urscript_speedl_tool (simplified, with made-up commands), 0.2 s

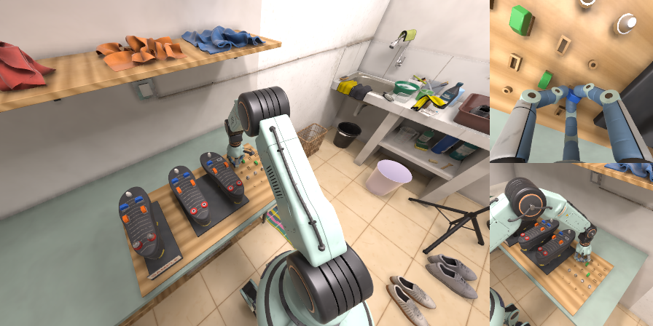R -47 684 603, 0 100 0, -79 0 -61, 9, tips 0 -13 145, 11 6 145, -11 6 145. Base. Camera 714, 0 75 67, 100 0 0

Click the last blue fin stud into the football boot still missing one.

speedl(in_tool([-0.001, -0.001, -0.035, 0.00, 0.00, 0.00]), a=5)
rq_move(255)
set_thumb([0.000, 0.000, 0.000])
set_index([0.000, 0.000, 0.000])
set_middle([0.000, 0.000, 0.000])
set_base([0.000, 0.000, 0.00])
